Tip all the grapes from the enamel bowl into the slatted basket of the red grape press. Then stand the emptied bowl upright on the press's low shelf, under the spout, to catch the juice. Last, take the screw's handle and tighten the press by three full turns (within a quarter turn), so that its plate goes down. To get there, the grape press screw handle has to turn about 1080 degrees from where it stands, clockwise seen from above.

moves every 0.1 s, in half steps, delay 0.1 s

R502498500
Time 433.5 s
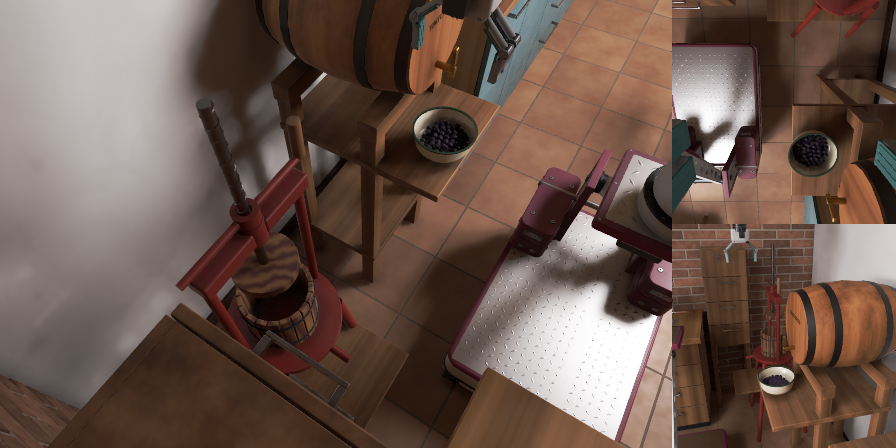C557 R540622403500600500418500557120e624548381

R500502498
R498510496e495512485
R497522494e491526473
R497536492e489536467
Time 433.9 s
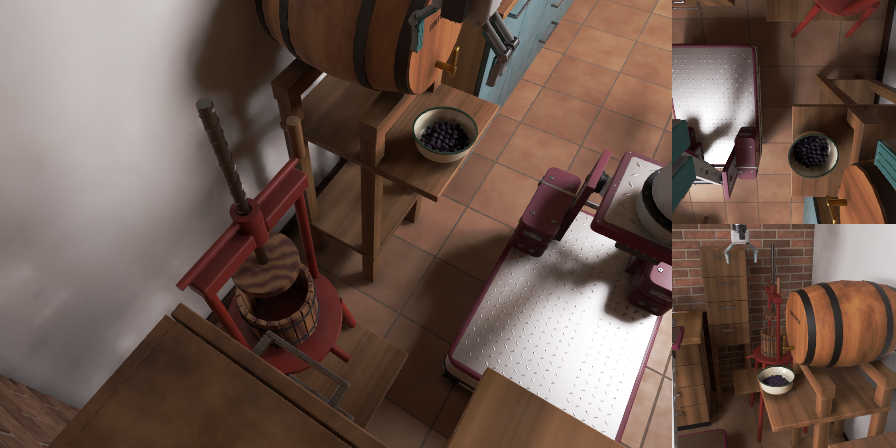C557 R539627401500600500418500557120e623551379

R500544498e489538467
R500548498e489540469
R502544500e489540471
R502540502e489540473
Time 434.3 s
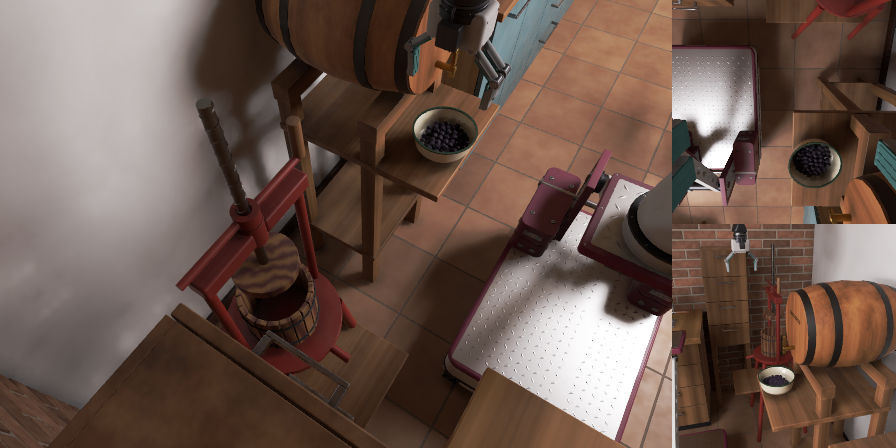C557 R539638401500600500418500557120e620560372

R502536502e490538475
R502534502e490538477
R502534502e492538477
R502536500e490540477
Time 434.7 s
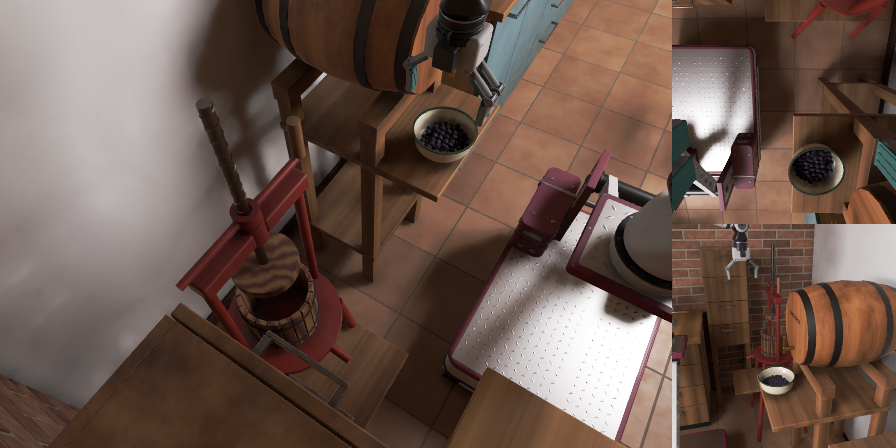C557 R539645401500600500418500557120e618568366

R504538502e490540477
R504538502e490540479
R504538504e490540481
R504538504e490540481
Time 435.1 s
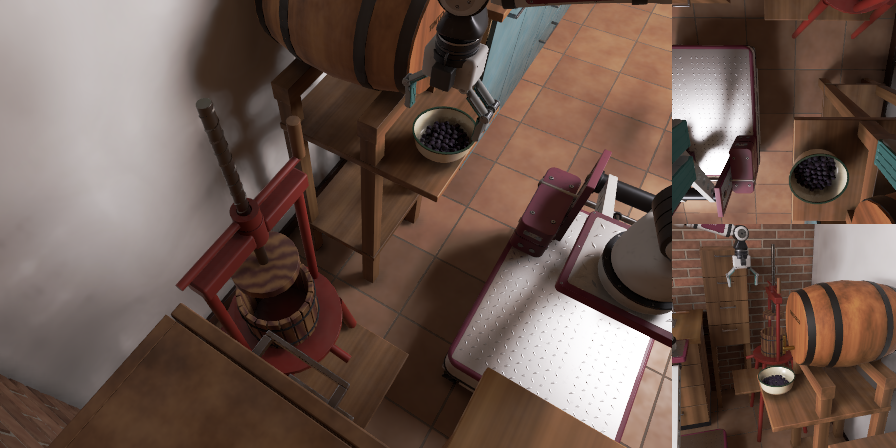C557 R539654402500600500418500557120e616577362

R504534502e492540481
R504524502e494540481
R504512504e495526487
hold
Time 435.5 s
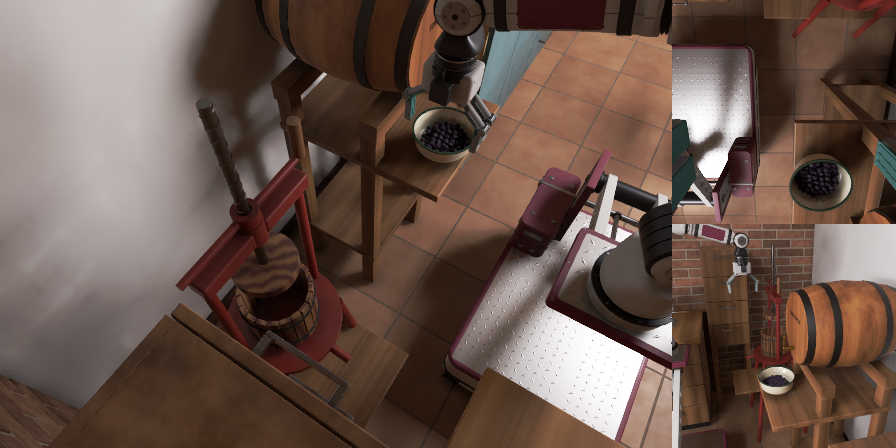C557 R539660402500600500418500557120e614585358

hold
hold
hold
hold
R503526506502502498500
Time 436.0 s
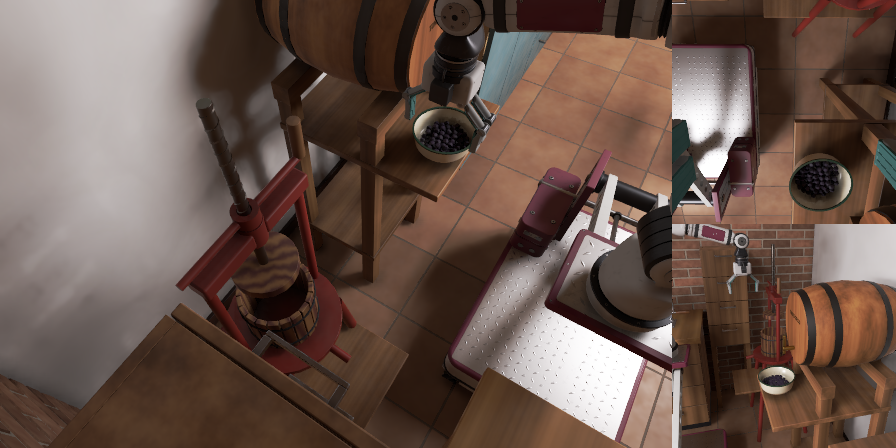C557 R539660402500600500418500557120e614585358

R505556515502506496497
R504580516503508492500
R502594518505508488495
R500602518507508487500
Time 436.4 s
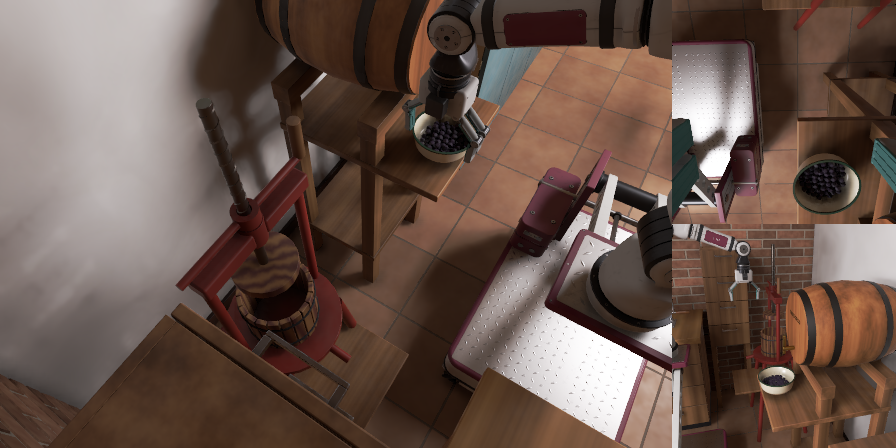C557 R540677406506600503421503561114e606587360

R500606518511508487497
R502604524517510494500
R501596530522510502495
R502580540525508512500
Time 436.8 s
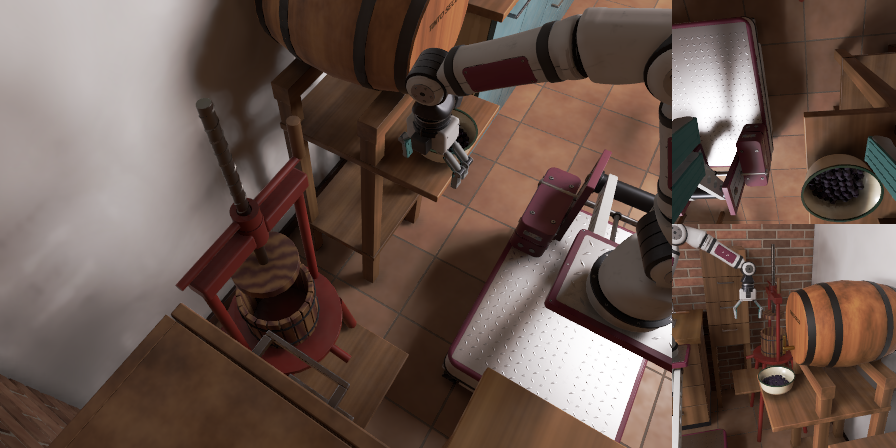C557 R540698410513599511425502566108e593592361

R505562549528506521496
R507544549528502527500
R508532545527500531496
R512520541525500531500
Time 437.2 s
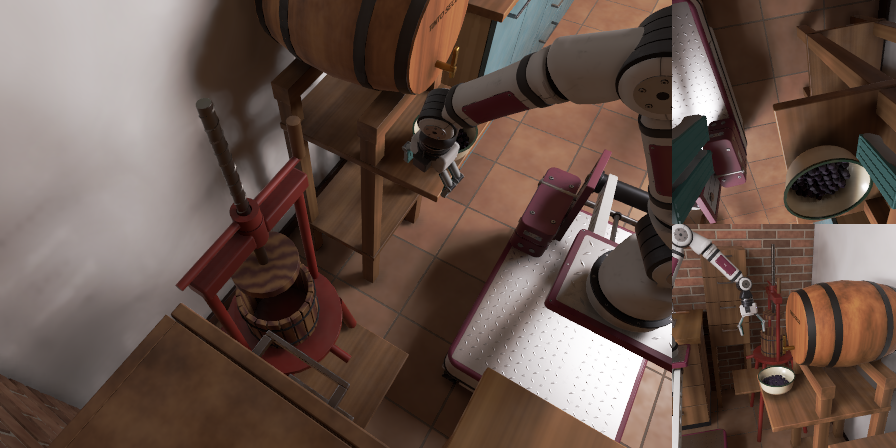C557 R541712421498595531429477567099e590593360

R512510537523498532495
R512500537523498532500
R513492535521500532495
R511486535519500534500
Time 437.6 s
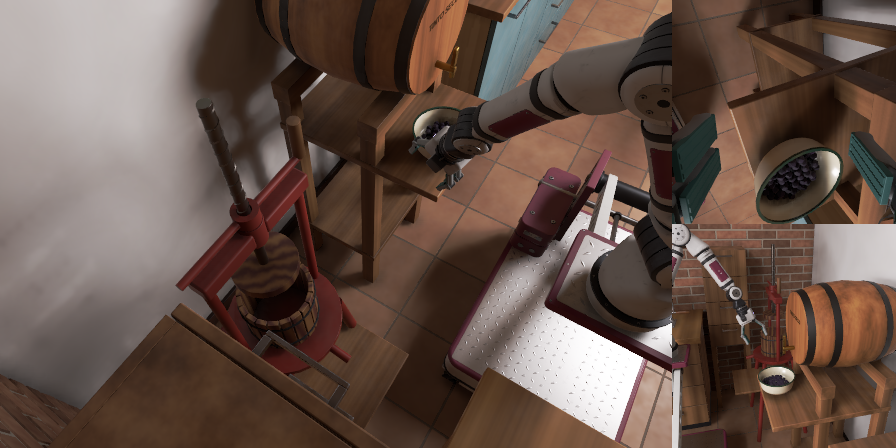C557 R543714430474584548439448559087e589594355

R512480539519502534494
R514478548517504536500
R515478554512502537490e498504546
R520476560509496537500e509502573
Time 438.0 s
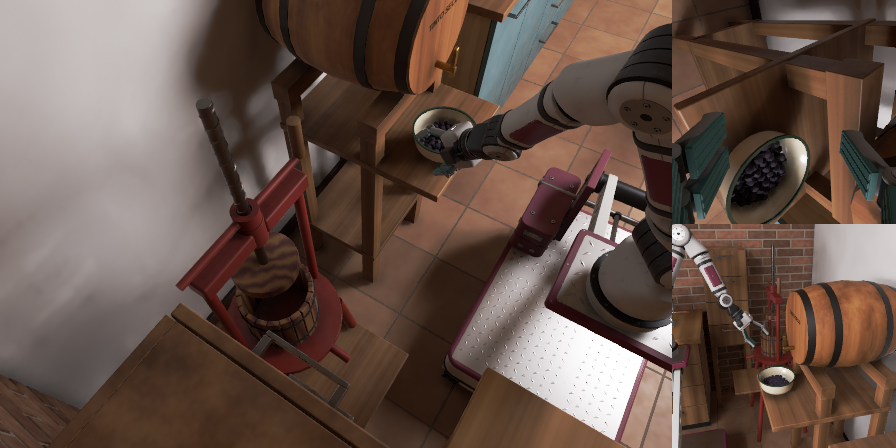C557 R545711438457570557454429553078e587595358

R524474569505492537487
R525478571499486534500
R531480573495482532490
R538494564490478521500
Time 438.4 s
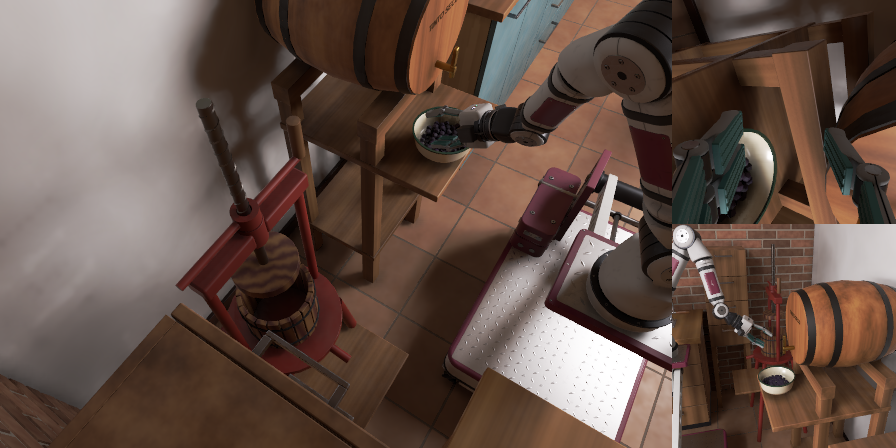C557 R552706455434554552472417549051e590597378

R541510554485474509495
R542524544480474494500
R543532538475476486496
R541532530474480481500
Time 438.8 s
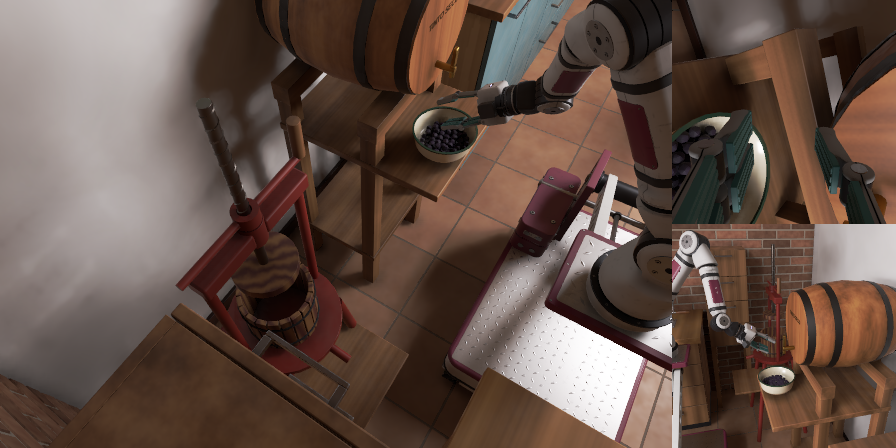C557 R559710464427559534464424553043e593603395

R546528526474482479500
R550522527472486481500
R551516529470490481500
R554512525470490481500
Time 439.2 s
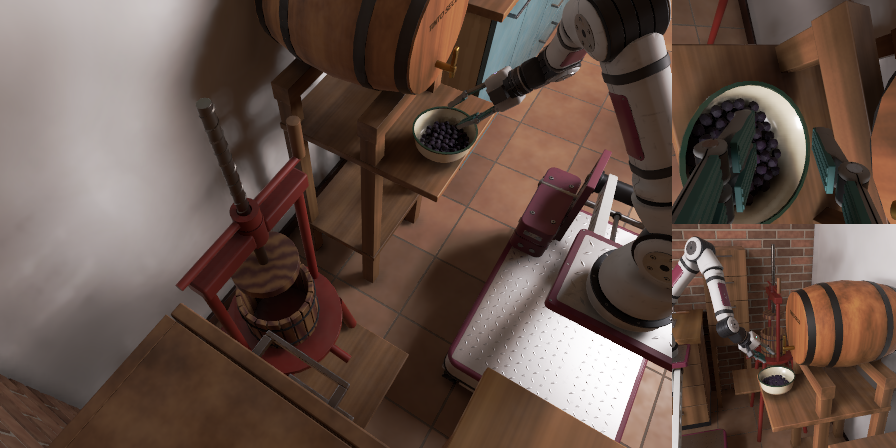C557 R571716471435575508445446564042e594609405

R558510522468492481500
R565510516468494481500
R562510508472494481500
R554510501477494484500
